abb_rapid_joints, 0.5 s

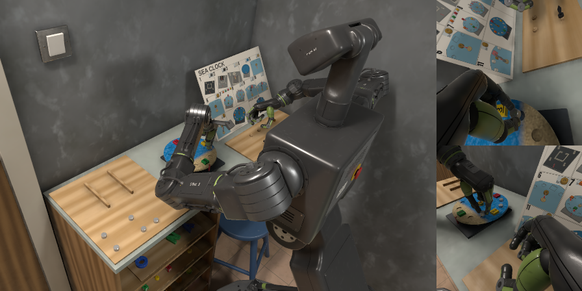R joints -6 86 -19 97 147 -47 -42, 375 -345 96, -20 61 -76, 91 40 9, 13, tips 17 27 107, 17 67 108, 6 43 74, -10 40 66, -21 39 60. L joints 52 -1 -61 79 48 -68 -5, 462 -162 61, 0 -1 -100, -38 93 -1, 3, tips 15 -34 124, 16 -60 125, 7 -45 62, -10 -43 56, -22 -42 51. Torso joints 445. Base. Camera -164 679 864, 45 -65 -61, -77 -63 9
T_ROB_R: MoveAbsJ [-6.1,85.7,-18.8,96.7,147.4,-46.8,-42.3], vmax, fine, tool0;
T_ROB_R: g_MoveTo 12.9;
T_ROB_R: Set_thumb [16.9,27.1,106.5];
T_ROB_R: Set_index [17.3,66.8,108.0];
T_ROB_R: Set_middle [6.5,43.4,74.4];
T_ROB_R: Set_ring [-9.9,40.1,66.1];
T_ROB_R: Set_little [-21.5,38.7,59.9];
T_ROB_L: MoveAbsJ [51.7,-1.2,-61.2,78.8,48.2,-67.6,-4.5], vmax, fine, tool0;
T_ROB_L: g_MoveTo 3.0;
T_ROB_L: Set_thumb [15.1,-34.3,123.9];
T_ROB_L: Set_index [15.6,-59.7,125.1];
T_ROB_L: Set_middle [6.7,-45.0,62.5];
T_ROB_L: Set_ring [-10.2,-42.5,55.8];
T_ROB_L: Set_little [-21.8,-41.5,50.7];
Set_torso [444.5];
Set_base [0.0,0.0,0.0];

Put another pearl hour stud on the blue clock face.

T_ROB_R: g_MoveTo 13.6;
T_ROB_R: Set_thumb [17.0,26.9,106.6];
T_ROB_R: Set_index [18.1,66.5,107.9];
T_ROB_R: Set_middle [5.7,43.8,74.0];
T_ROB_R: Set_ring [-10.0,40.1,65.9];
T_ROB_R: Set_little [-21.2,38.6,60.0];
T_ROB_L: MoveAbsJ [50.3,-0.6,-61.4,79.2,47.6,-65.8,-5.0], vmax, fine, tool0;
T_ROB_L: g_MoveTo 0.0;
T_ROB_L: Set_thumb [16.1,-45.2,120.9];
T_ROB_L: Set_index [17.7,-48.7,121.8];
T_ROB_L: Set_ring [-10.4,-42.8,55.5];
T_ROB_L: Set_little [-21.2,-41.0,51.4];
Set_base [-0.1,0.0,0.0];
